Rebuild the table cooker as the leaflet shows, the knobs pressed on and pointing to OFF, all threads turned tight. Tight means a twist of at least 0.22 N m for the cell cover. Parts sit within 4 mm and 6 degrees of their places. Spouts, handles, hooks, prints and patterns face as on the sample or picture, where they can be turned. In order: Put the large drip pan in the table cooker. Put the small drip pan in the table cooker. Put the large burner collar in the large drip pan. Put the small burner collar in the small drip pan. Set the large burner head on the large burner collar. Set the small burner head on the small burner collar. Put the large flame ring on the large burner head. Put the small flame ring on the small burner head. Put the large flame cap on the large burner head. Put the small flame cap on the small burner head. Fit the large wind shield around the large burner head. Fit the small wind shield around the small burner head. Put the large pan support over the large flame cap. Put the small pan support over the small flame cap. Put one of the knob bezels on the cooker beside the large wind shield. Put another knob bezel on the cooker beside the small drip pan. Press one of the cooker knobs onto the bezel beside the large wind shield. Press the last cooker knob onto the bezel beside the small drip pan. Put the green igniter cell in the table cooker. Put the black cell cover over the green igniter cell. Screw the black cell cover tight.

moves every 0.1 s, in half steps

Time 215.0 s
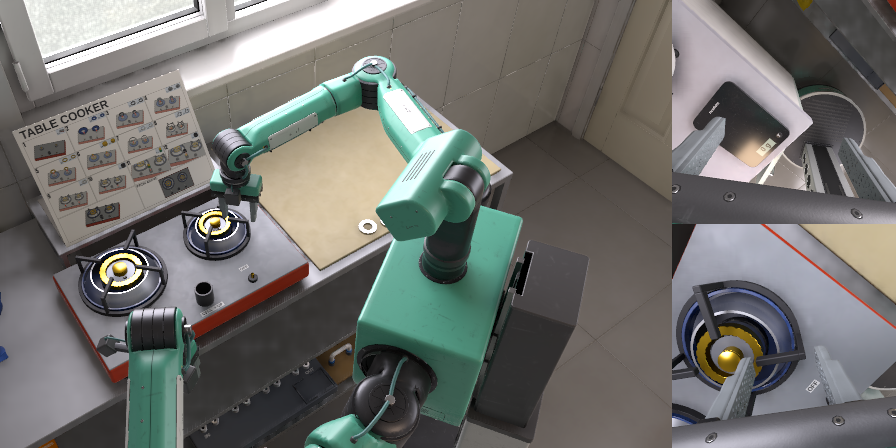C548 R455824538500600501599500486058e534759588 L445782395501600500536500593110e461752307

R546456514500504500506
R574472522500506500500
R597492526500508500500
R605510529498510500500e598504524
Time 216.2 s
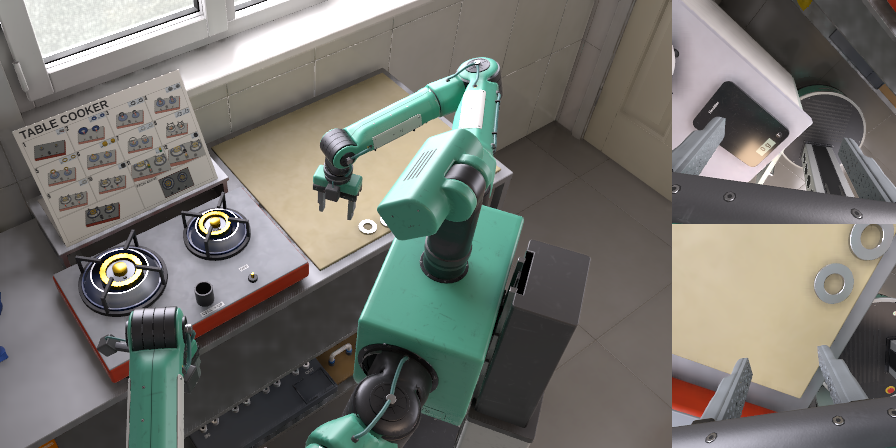C548 R513837555500600500594500467064e596762594 L446782395501600500536500593110e461751307

R595548525500510500500
R584546522500510500500
R567542519500508500500e561496475
R544532512500508500500e536500483
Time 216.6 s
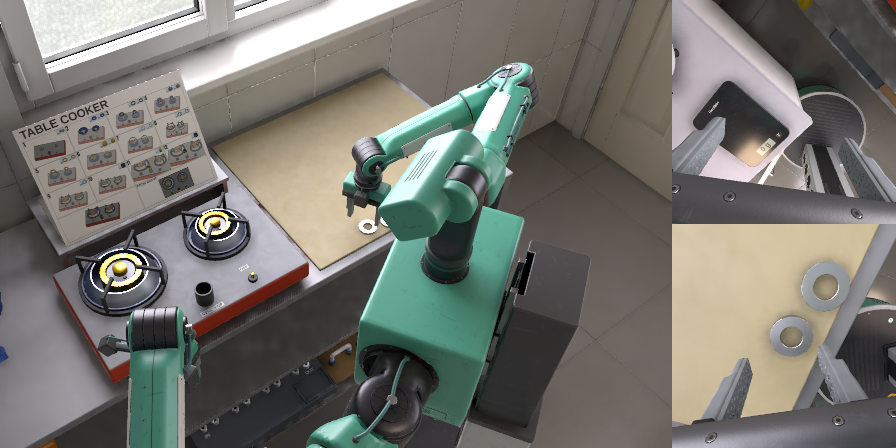C548 R532848560500600500591500459064e615760587 L446782395500600500536500593110e460752307

R525518506500506498500e519500493
R510506503e506500499
hold
R502498500
hold
R502502500
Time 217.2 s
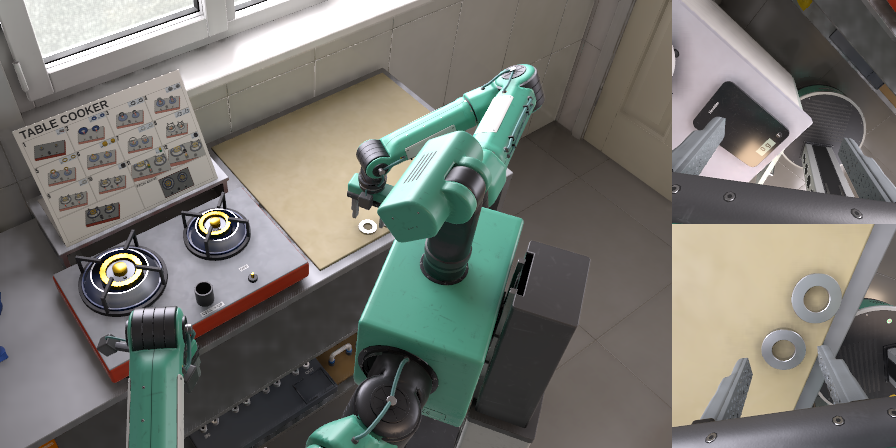C548 R534850561500600500591500458064e617760586 L446782395500600500536500593110e460752307

R502512498
R500522498
R500524498
R502520500500502502500
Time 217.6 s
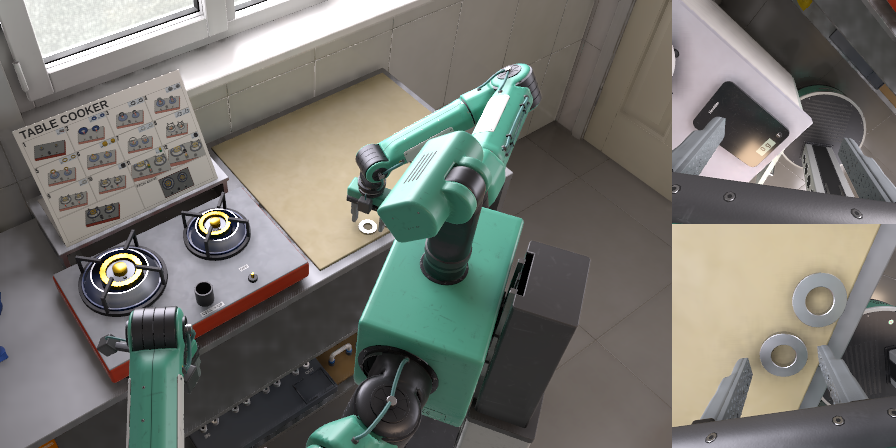C548 R534854561501600500591499458064e615760587 L446782395500600500536500593110e460752307

R502516500
R502510500500500500500
hold
hold
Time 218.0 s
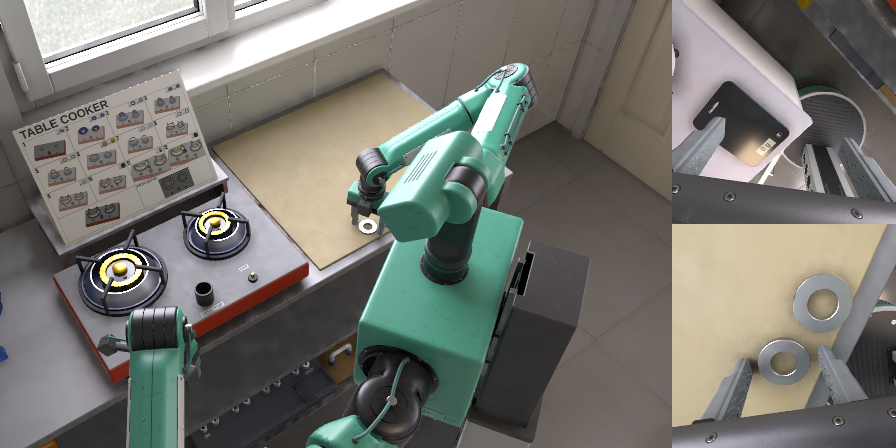C548 R534857561500600500590500457064e614761588 L446782395500600500536500593110e460752307

R502498498500500500460
R502498498500500500460
R502498498500500500460
R500500498500500500490
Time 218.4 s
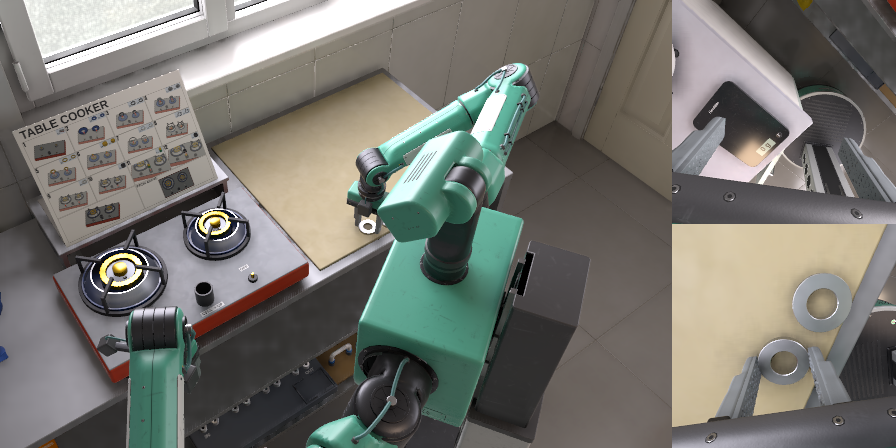C548 R534857561500600500590500457046e614761588 L446782395500600500536500593110e460752307

R500500500500500500490
R502500500500500500490
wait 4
R498482498
R493462495
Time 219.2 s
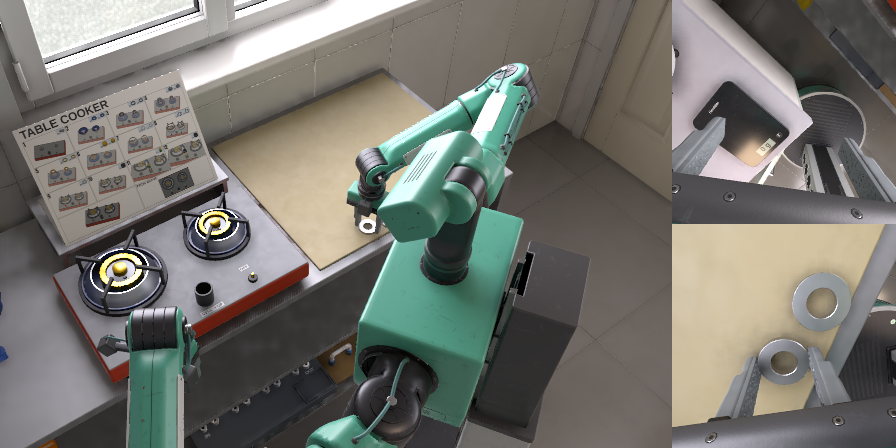C548 R534855561500600500590500457046e614761588 L446782395501600500536500593110e460752307

R480448487
R464444477
R442450462
R428462448e404512534
